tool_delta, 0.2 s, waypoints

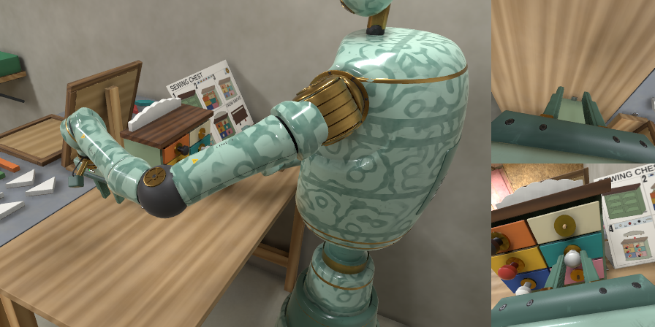R -89 590 1114, -90 11 43, 43 0 90, 28. L -303 572 822, 12 97 23, -90 0 45, 35. Base. Camera 716, 2 49 87, 100 -5 0

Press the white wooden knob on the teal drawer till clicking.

R499500495500500500472 L500500500 B500500500
